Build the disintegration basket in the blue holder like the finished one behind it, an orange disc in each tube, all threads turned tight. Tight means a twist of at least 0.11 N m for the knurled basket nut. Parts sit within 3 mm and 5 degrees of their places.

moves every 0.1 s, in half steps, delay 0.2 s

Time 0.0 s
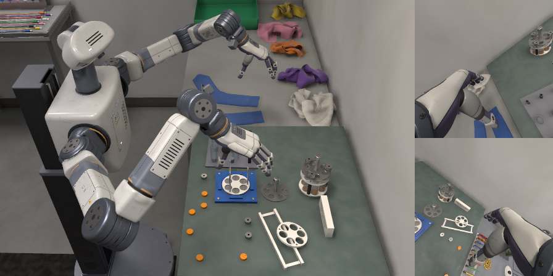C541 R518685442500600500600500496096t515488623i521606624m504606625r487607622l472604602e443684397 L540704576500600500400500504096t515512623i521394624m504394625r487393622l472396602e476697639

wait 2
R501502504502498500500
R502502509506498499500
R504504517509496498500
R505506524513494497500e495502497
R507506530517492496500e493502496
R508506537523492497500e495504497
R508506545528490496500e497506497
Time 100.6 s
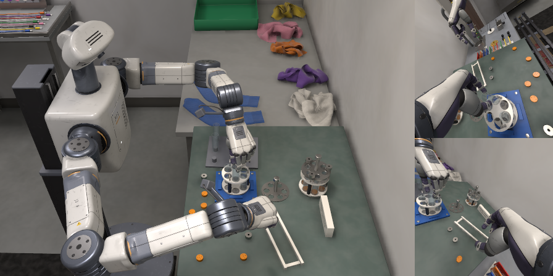C541 R527723429502595530584482551021t515522625i515571626m507544574r490540566l478539559e428703390 L517736492499600501470499595011t515472624i515436625m506456565r490458559l479459553e495712592

L500536500
L500532500
L500528500
L500516500
hold
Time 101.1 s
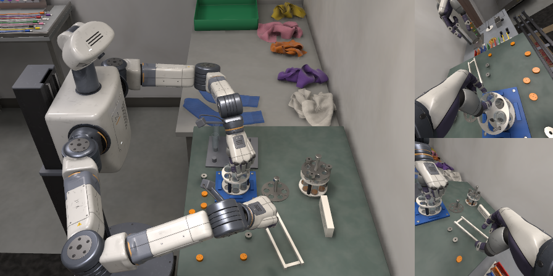C541 R527723429502595530584482551021t515522625i515571626m507544574r490540566l478539559e429703390 L517744492498600501470499595011t515472624i515436625m506456565r490458559l479459553e495715593

L500500500
hold
hold
Lt500497499i501503499
Lt500499500i500501500
Lt500502500i500498500
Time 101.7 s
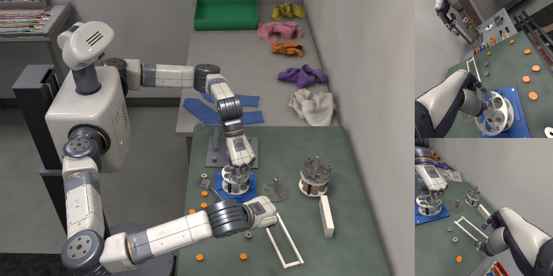C541 R527723429502595530584482551021t515522625i515571626m507544574r490540566l478539559e429703390 L517746492499600501470499595011t515472624i515436625m506456565r490458559l479459553e495716593

Lt500504500i500496500
Lt500508500i500492500m500500502r500500502l500500502
Lt500506500r500500503l500500503
Lt500503500m500500506r500500503l500500503
hold
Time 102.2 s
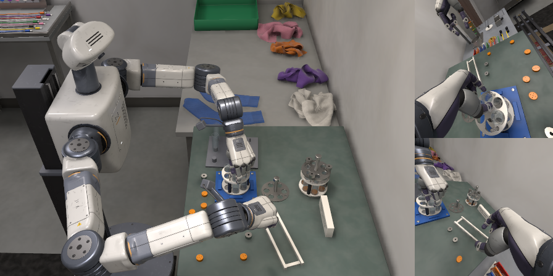C541 R527723429502595530584482551021t515522625i515571626m507544574r490540566l478539559e429703390 L517746492499600501470499595022t515479624i515429625m506456567r490458560l478460555e495716593

L500498500m500501505r500500502l500500502
L500496500m500501503r500500502
L502482502m500500502r500500502
L500462508500498500500m500500501l500500501
L499448531500496500500r500501501
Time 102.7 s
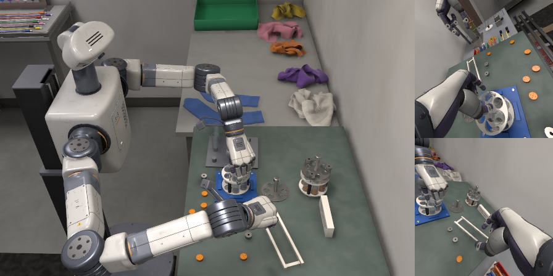C541 R527723429502595530584482551021t515522625i515571626m507544574r490540566l478539559e429703390 L517745492499600501470499595023t515480624i515427625m506457573r490458563l478460558e495716593

L500446564500494498500r500501501
L499460594500492500500l501501501
L501474611500490500500r500501501
L500488615500490500500e468500603
L498496616500490500500e462498602
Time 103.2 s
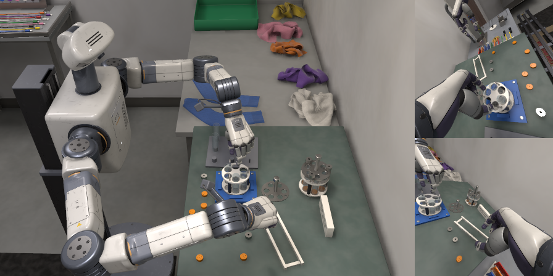C541 R527723429502595531584482551021t515522625i515571626m507544574r490540566l478539559e429703390 L517734508499600500464499593023t515480624i515427625m506457574r490459565l479460559e492712607

L498500616500490500500
L498508616500490500500
L501516605500492500500
L500532590502492500500
L501538560502494500500
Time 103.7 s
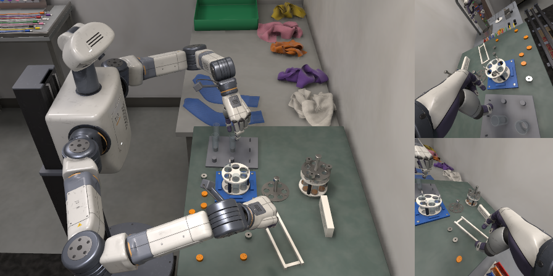C541 R527723429502595531584482551021t515522625i515571626m507544574r490540566l478539559e429704390 L517735537500600500456501590023t515480624i515427625m506457574r490460566l479461559e481714632

L500538529
L501528506
L500516500
hold
hold
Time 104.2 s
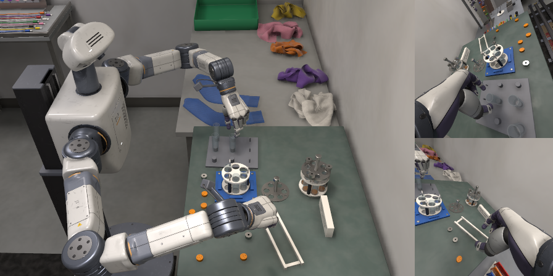C541 R527723429502595530584482551021t515522625i515571626m507544574r490540566l478539559e429704390 L517742545500600500454500589023t515480624i515427625m506457574r490460566l479461559e475717639

hold
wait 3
L500512498
L500526498
L500530498
L502522500
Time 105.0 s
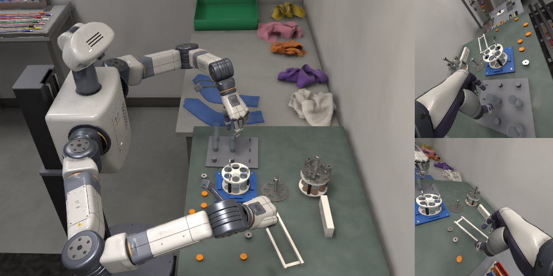C541 R527723429502595530584482551021t515522625i515571626m507544574r490540566l478539559e429704390 L517744545500600500454500589023t515480624i515427625m506457574r490460566l479461559e475718639

hold
L500504500
hold
hold
Lt500495500i500505500
hold
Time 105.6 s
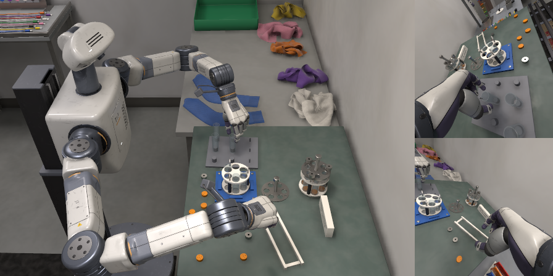C541 R527723429502595530584482551021t515522625i515571626m507544574r490540566l478539559e429704390 L517747545500600500454500589023t515480624i515427625m506457574r490460566l479461559e474720639

Lt500495500i500505500
Lt500496500i500505500
Lt500496500i500505500
Lt500496500i500505500
Lt500498500
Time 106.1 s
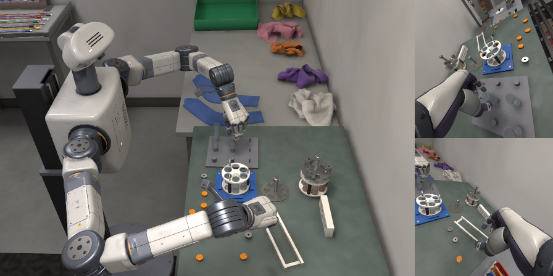C541 R527723429502595530584482551021t515522625i515571626m507544574r490540566l478539559e429704390 L517747544500600500454500589014t515473624i516434626m506457574r490460566l479461559e474720639

Lt500496499i500505499
Lt500491497i501510497m500500497r500500498l500500498
Lt501487496i502513496r500500497
Lm500500497l501500497
Lt502486497i502513496m500500497r500500497
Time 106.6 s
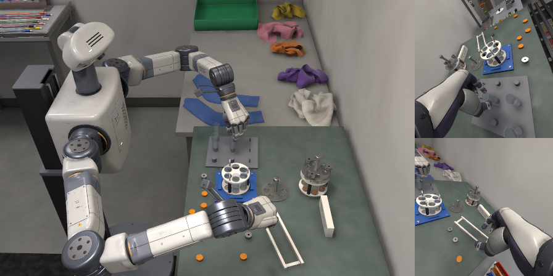C541 R527723429502595530584482551021t515522625i515571626m507544574r490540566l478539559e429704390 L517747544500600500454500589010t515472624i515437625m507456572r490460564l479461558e474720639

Lm500500497r500500497l501499498
Lm500500497l500500498
Lm500500497r500500497l500500498
L500496500
L500482500m500500497r500499497l500499498
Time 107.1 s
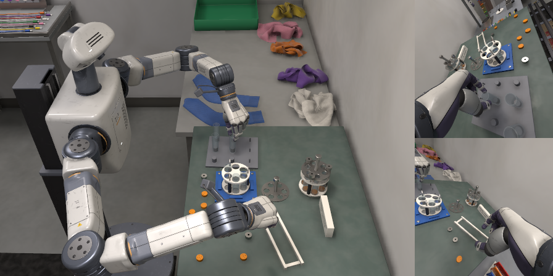C541 R527723429502595530584482551021t515522625i515571626m507544574r490540566l478539559e429704390 L517747544500600500454500589010t515471624i515437625m507456568r490460560l479460555e474720639

L500464500
L500452498e510472494
L500448492500502500500m500499498r500499499l500499498e512468492
L501442467500506500500e530468468
L502440439500510500500
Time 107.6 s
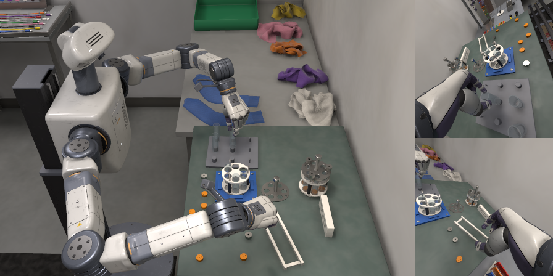C541 R527723429502595530584482551021t515522625i515571626m507544574r490540566l478539559e429703390 L517739544500600500454500589010t515471624i515437625m507456564r490459557l478459552e476715638

L502444410500512500500r499499499
L503450396500512500500
L503460390500512500500
L503468390500512500500
L502486402500512500500
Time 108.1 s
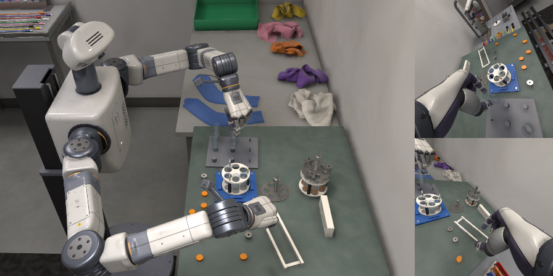C541 R527723429502595530584482551021t515522625i515571626m507544574r490540566l478539559e429703390 L517727526500600500462500593010t515471624i515437625m507455563r490458556l478459551e486710624

L501504422498510500500
L501520453498506500500e510504465
L500528482
L500520498
hold
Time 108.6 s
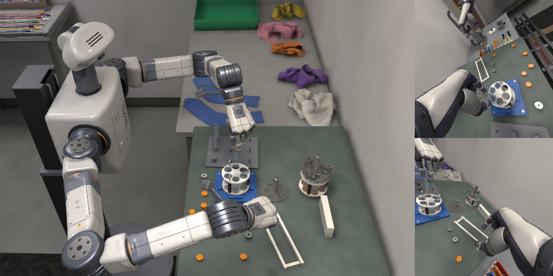C541 R527723429502595530584482551021t515522625i515571626m507544574r490540566l478539559e429704390 L518727506500600500470499595010t515471624i515437625m507455563r490458556l478458551e494707604

hold
hold
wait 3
L500502500
L500508500500500498500
L500512502498502498500
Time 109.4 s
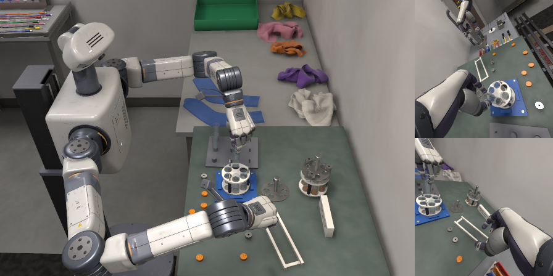C541 R527723429502595530584482551021t515522625i515571626m507544574r490540566l478539559e429704390 L518728507500600500470500595010t515471624i515437625m507455563r490458556l478458551e493708605

L498512502
L500512502
L500512500
L500512500
L500508500
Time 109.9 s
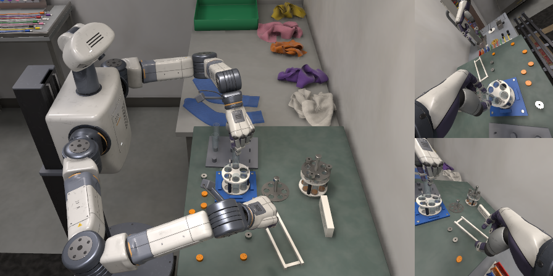C541 R527723429502595530584482551021t515522625i515571626m507544574r490540566l478539559e429704390 L517730507501600499470501595010t515471624i515437625m507455563r490458556l478458551e493710606

L500504500
L500502500
hold
hold
L500514500
L500528500
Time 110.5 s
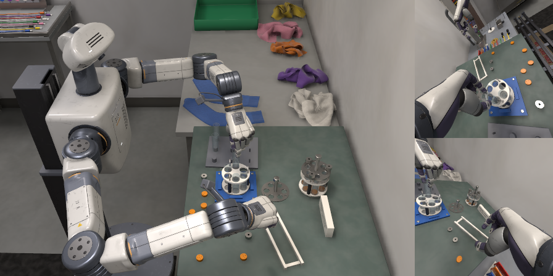C541 R527723429502595530584482551021t515522625i515571626m507544574r490540566l478539559e429704390 L517732507501600499470501595010t515471624i515437625m507455563r490458556l478458551e493711606

L500538500
L500536500
L500536500
L500536500
L500532500
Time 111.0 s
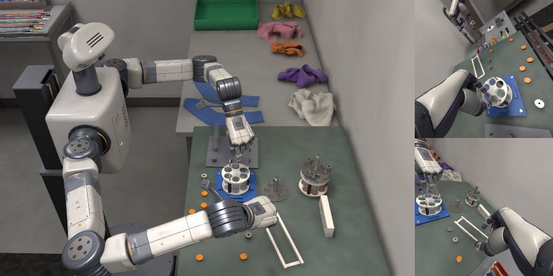C541 R527723429502595530584482551021t515522625i515571626m507544574r490540566l478539559e429704390 L517738507501600499470501596010t515471624i515437625m507455563r490458556l478458551e492714607

L500528502
L500516502
L500506500
hold
hold
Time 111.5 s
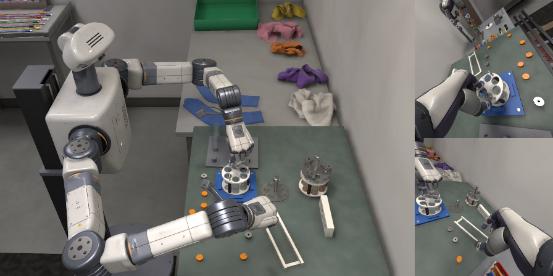C541 R527723429502595530584482551021t515522625i515571626m507544574r490540566l478539559e429704390 L517746507501600499470501595010t515471624i515437625m507455563r490458556l478458551e491718608

hold
Lt501490497i501510497r500499500
Lt500497499i500503499
Lt500501500i500499500r500501500
Lt500503500i500497500r500501500
Lt500505500i500495500
Lt500509500i500491500m500500502r500501504l500501504
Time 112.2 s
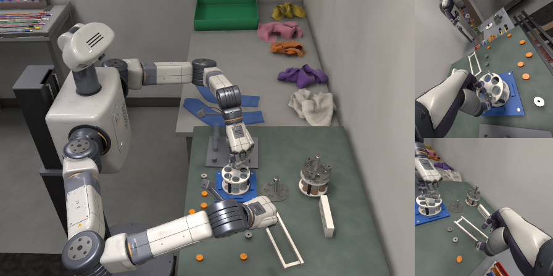C541 R527723429502595530584482551021t515522625i515571626m507544574r490540566l478539559e429704390 L517746507501600499470501595012t515472624i515435626m507455563r490457556l478458551e491718608

Lt500506500i500493500m500502507l500501503
Lt500503500i500497500m500502508r500501507l501502506
Lm500501507l500500503
Lm499499505r500500504l500500503
Lr500500502l500500502
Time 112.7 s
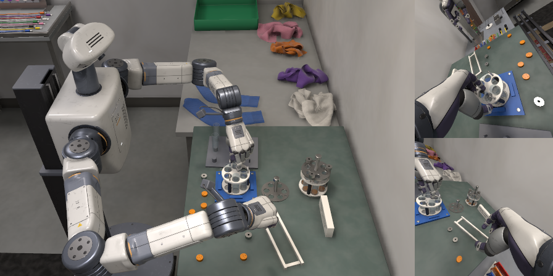C541 R527723429502595530584482551021t515522625i515571626m507544574r490540566l478539559e429704390 L517746507501600499470501596023t515480624i515427626m507457570r490460562l478460556e491718607

L500498500r500500502
L500492500500498500500m500500501
L499478504500494500500l501500501
L495464511500490500500
L486458534500480500500
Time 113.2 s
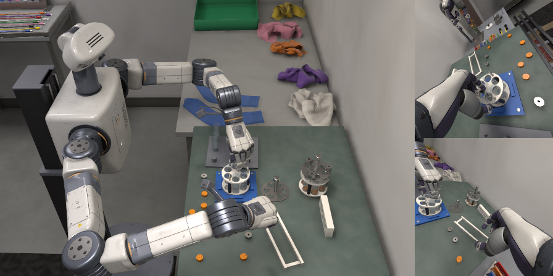C541 R527723429502595530584482551021t515522625i515571626m507544574r490540566l478539559e429704390 L517745507501600499469501595023t515480624i515427626m506457574r490460566l478460558e492718608

L475462556500470500500
L468472577500462500500e476476570
L464480586500460500500e468480577
L463488590502460502500e464484578
L461492590502460502500
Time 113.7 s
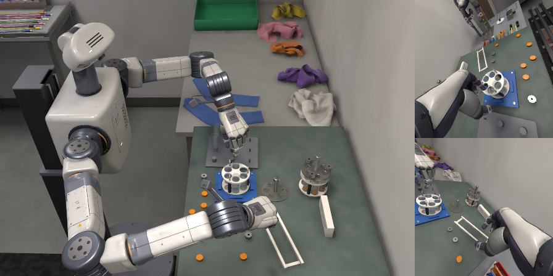C541 R527723429502595531584482551021t515522625i515571626m507544574r490540566l478539559e429704390 L513736517501600499452501588023t515480624i515427626m506457574r490460566l479460559e489713617

L463500590502460502500
L464504586502460500500
L468518575502464502500
L475530556502468502500
L487536530500480502500
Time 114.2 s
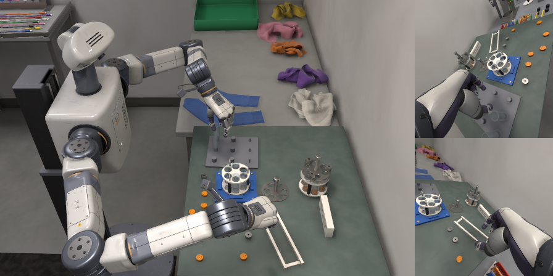C541 R527723429502595531584482551021t515522625i515571626m507544574r490540566l478539559e429704390 L504735539501600500425501566023t515480624i515427626m506457574r490460566l479460559e479711635

L495532511
L500520502
L500508500502500500500
hold
hold
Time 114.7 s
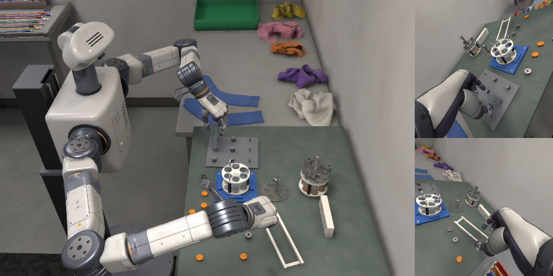C541 R527723429502595530584482551021t515522625i515571626m507544574r490540566l478539559e429703390 L501742546500600499416500554023t515480624i515427626m506457574r490460566l479460559e473714641

hold
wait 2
L500512498
L500524498
L500530498
L502522500
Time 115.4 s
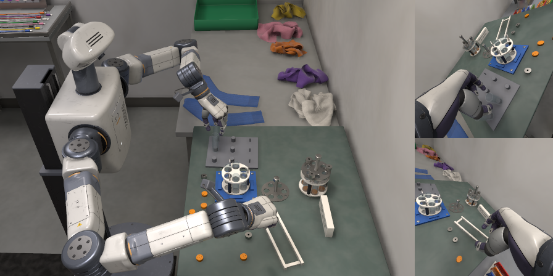C541 R527723429502595530584482551021t515522625i515571626m507544574r490540566l478539559e429703390 L501743546500600500416500554023t515480624i515427626m506457574r490460566l479460559e473715641

L500512500
L500504500
hold
hold
Lt500495500i500506500
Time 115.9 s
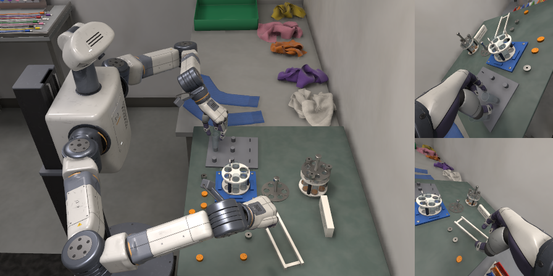C541 R527723429502595530584482551021t515522625i515571626m507544574r490540566l478539559e429703390 L501747546500600500416500554023t515480624i515427626m506457574r490460566l479460559e473717641

hold
Lt500495500i500506500
Lt500496500i500506500
Lt500496500i500506500
Lt500496500i500506500
Lt500499499i500503499
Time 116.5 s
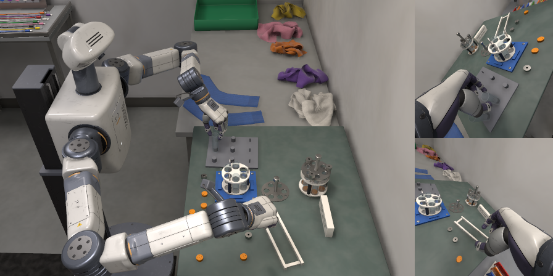C541 R527723429502595530584482551021t515522625i515571626m507544574r490540566l478539559e429703390 L501747546500600500416500554013t515474625i515435626m506457574r490460566l479460559e473717641

Lt501494499i501507498m500500499r500500499
Lt501489497i502511496m500500497r500500497l500500497
Lt501486496i502512496
Lm500500497r500500497
Lt502486496i502512496m500500497r500500497l501499498
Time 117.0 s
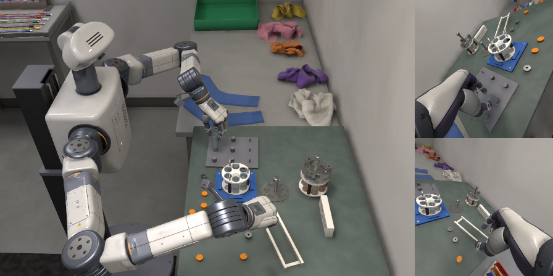C541 R527723429502595530584482551021t515522625i515571626m507544574r490540566l478539559e429703390 L501747546500600500416500554011t515473624i516438625m506456572r490460564l479460557e473717641

Lt502487497m500500497l501499498
Lm500500497r500500497l501499498
Li501513496m500500497l500500498
L500498500m500500497r500499497l500500498
L500484500
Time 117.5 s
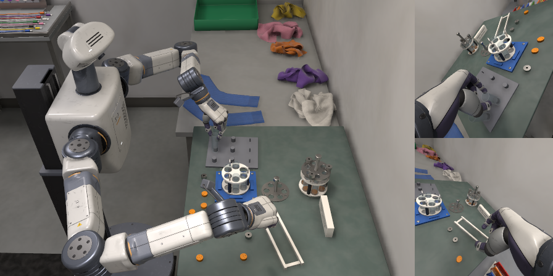C541 R527723429502595530584482551021t515522625i515571626m507544574r490540566l478539559e429703390 L501747546500600500416500554010t515472624i516438625m506456568r490460560l479459554e473717641

L500466500m500500497r500499498l500499498
L500456500500498498500e509468496
L501452496500494498500m500499498r500499498e514466491
L507450487500484500500
L514446474500474500500
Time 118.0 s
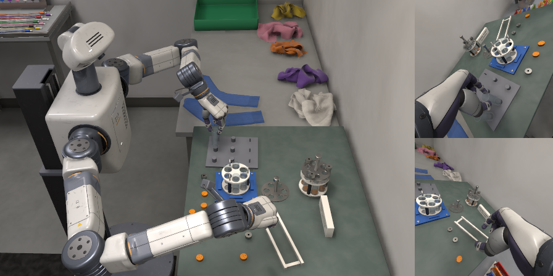C541 R527723429502595530584482551021t515522625i515571626m507544574r490540566l478539559e429704390 L501741546500600500415500553010t515472624i515438625m506456564r490459557l478458551e474713641

L524448456500468500500
L532454442500464500500
L536464432500462500500
L537472428500460500500e548460396
L539476427500460500500e538444398
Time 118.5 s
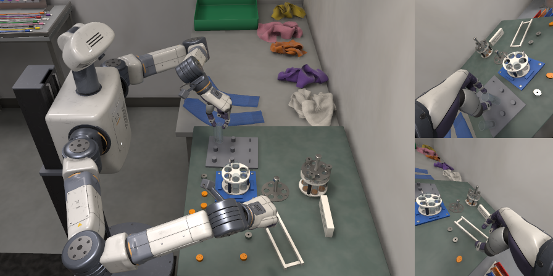C541 R527723429502595530584482551021t515522625i515571626m507544574r490540566l478539559e429704390 L506729537500600500405500531011t515472624i515438625m506455563r490458556l478458551e484705627

L539480427500460500500e525426407
L539482427500462500500e515418407
L539486427500462498500e506418403
L540488425500462498500e498424399
L539494427500462498500e497448399
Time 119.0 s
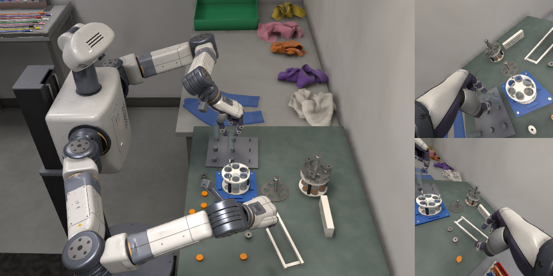C541 R527723429502595530584482551021t515522625i515571626m507544574r490540566l478539559e429704390 L515723519499600500400499498011t515472624i515438625m506455563r490458556l478458551e493691603

L535510438498464500500e497474407
L525522452498470500500e496490427
L514530474500482500500e496492456
L506526491500492500500e498496483
L502516500e499496496
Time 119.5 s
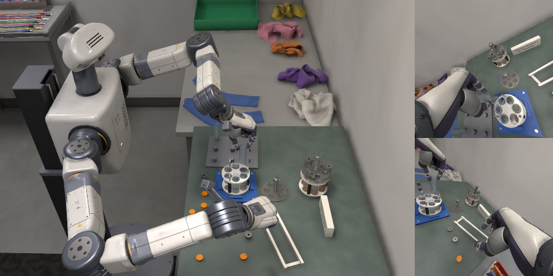C541 R527723429502595530584482551021t515522625i515571626m507544574r490540566l478539559e429704390 L524726503500600500405500468011t515472624i515438625m506455563r490458556l478458551e492679578

Le500500502
hold
hold
hold
hold
hold
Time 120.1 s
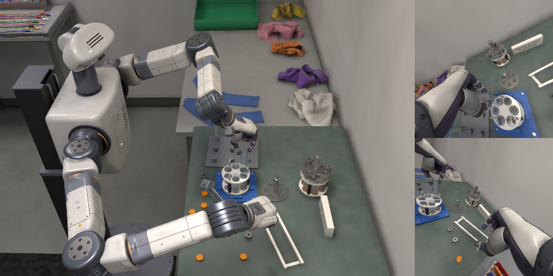C541 R527723429502595530584482551021t515522625i515571626m507544574r490540566l478539559e429704390 L524728503500600500406500467011t515472624i515438625m506455563r490458556l478458551e492679578

L500504500
L498508500
L498512498
L498512498
L500512500
L500512500
L500512500
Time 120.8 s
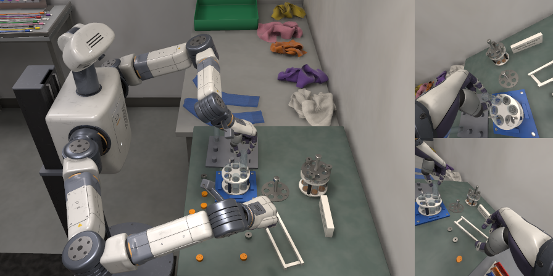C541 R527723429502595530584482551021t515522625i515571626m507544574r490540566l478539559e429704390 L524730503500600500406500467011t515472624i515438625m506455563r490458556l478458551e492680578

L500510500
hold
hold
hold
L500514500
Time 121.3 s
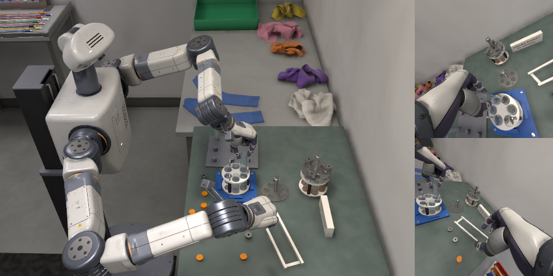C541 R527723429502595530584482551021t515522625i515571626m507544574r490540566l478539559e429704390 L524732503500600500406500467011t515472624i515438625m506455563r490458556l478458551e493681578

L500528500
L500538500
L500536500
L500536500
L500536500500500498500t503486497i502512497r499499500
L500534500
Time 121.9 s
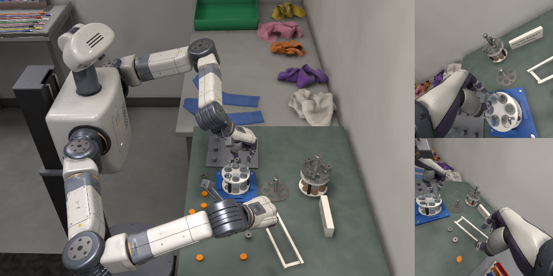C541 R527723429502595530584482551021t515522625i515571626m507544574r490540566l478539559e429704390 L524739503500600500406500467011t515472624i515438625m506455563r490458556l478458551e494685578

L500526500e501506494
L500516500
Lt501488496i502514495
hold
hold
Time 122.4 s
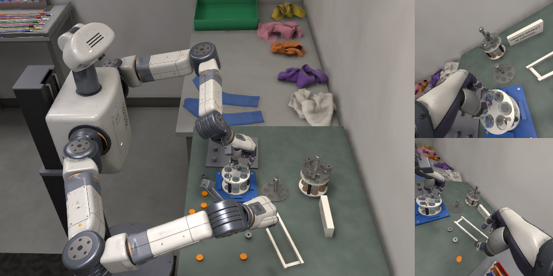C541 R527723429502595530584482551021t515522625i515571626m507544574r490540566l478539559e429704390 L524745503500600500406501467010t516471624i515437626m506455563r490457556l478458551e494687577

hold
hold
Lt501493499i501506499
Lt500499500i500500501
Lt500502500i500498500
Lt500504500i500497499
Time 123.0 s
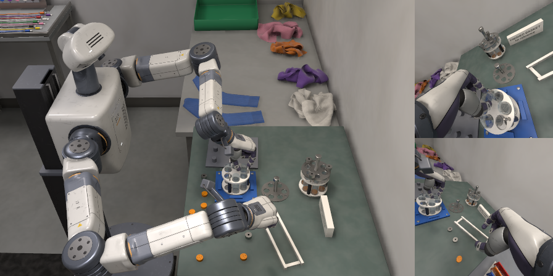C541 R527723429502595530584482551021t515522625i515571626m507544574r490540566l478539559e429704390 L524746503500600500406501467012t516473624i515437626m506455563r490457556l478458551e494687577

Lt500508500i500491499m500500502r500501502l500501501
Lt500507500i500491500m500501505r500501504l500501504
Lt500503500m500500506l500501503
Li500498500m500500506r500501506l501501505
L500498500m500500506
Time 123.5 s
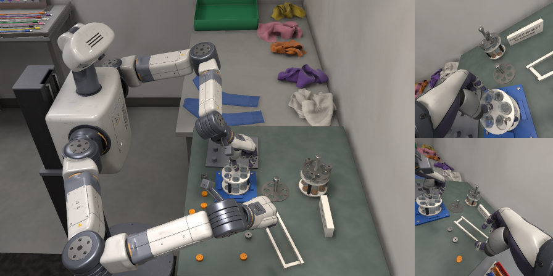C541 R527723429502595530584482551021t515522625i515571626m507544574r490540566l478539559e429704390 L524746503500600500406501467024t515480624i515428625m506456567r490458559l478459554e494687577

L500496500r500501505l500500503
L500484502500504500500r500500502l500500502
L496462507500510500500m500500501r500500502
L489448528500520500500
L476448558500530500500
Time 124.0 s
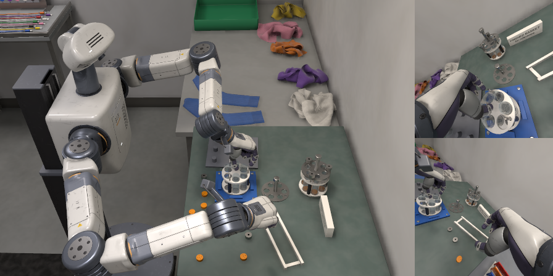C541 R527723429502595530584482551021t515522625i515571626m507544574r490540566l478539559e429704390 L524744503500600500405500468024t515480624i515427625m506456573r490460565l478460558e494687578

L468460585500538500500l501501501
L463474600500542502500e479488637
L462486604500542502500e468496640
L460494604500542500500e457506642
L460498602500542500500e446514639
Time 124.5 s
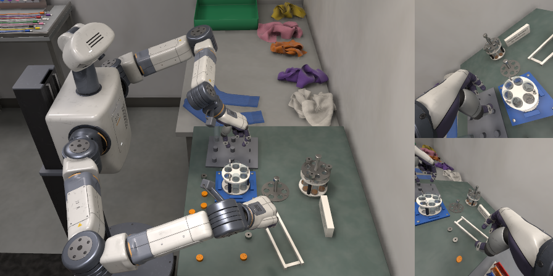C541 R527723429502595531584482551021t515522625i515571626m507544574r490540566l478539559e429704390 L516733523500600500400500500024t515480624i515427625m506456574r490460566l479461560e490681607

L460500602500542502500
L462502602502540502500
L462506604502542500500
L464518596500540500500
L469530583500538500500
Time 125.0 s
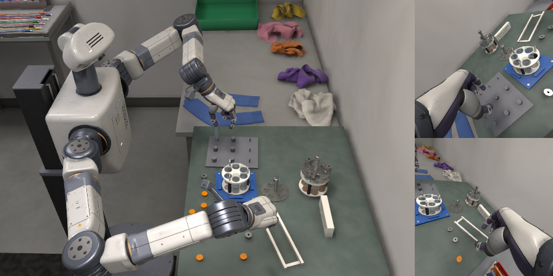C541 R527723429502595531584482551021t515522625i515571626m507544574r490540566l478539559e429704390 L508733546500600500405500531024t515480624i515427625m506456574r490460566l479461560e477686634

L478540559500528502500
L489540528500516502500
L498530508
L500516498502502500500
hold
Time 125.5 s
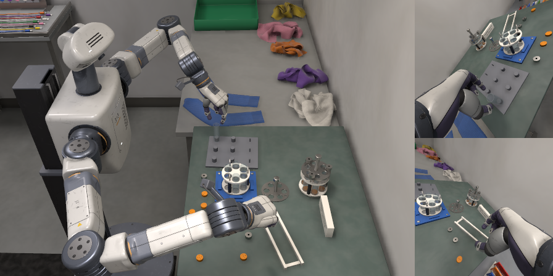C541 R526723429502595530584482551021t515522625i515571626m507544574r490540566l478539559e429704390 L502741561500600499415501553024t515480624i515427625m506456574r490460566l479461560e458695654

hold
hold
hold
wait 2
L500512500e500498500
L500524500
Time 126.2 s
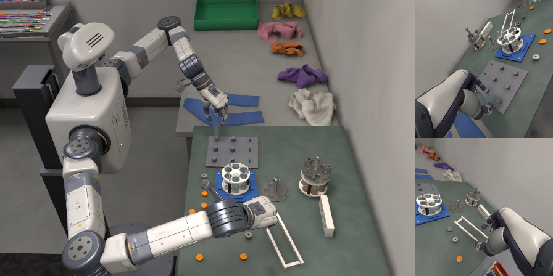C541 R527723429502595530584482551021t515522625i515571626m507544574r490540566l478539559e429704390 L502742561500600500416500554024t515480624i515427625m506456574r490460566l479461560e458696654

L500526498
L502520498
L502512500
hold
hold
